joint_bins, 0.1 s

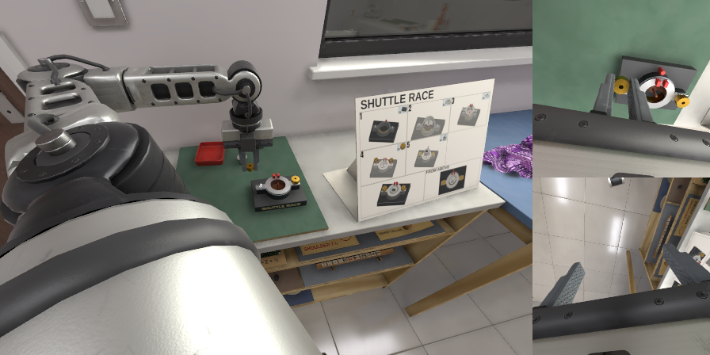R joints 143 37 -101 107 -44 99 -111, 318 -125 372, 0 0 -100, 0 100 0, 110. L joints 99 102 -101 126 -92 90 85, 279 414 102, 0 0 -100, 87 -50 0, 19. Torso joints 352. Base. Head 55 45. Camera 87 67 448, 41 58 -70, 82 -58 0

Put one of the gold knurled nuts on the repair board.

128 128 128 128 128 128 128 255 132 131 124 125 127 129 83 0 128 128 128 128 128 128
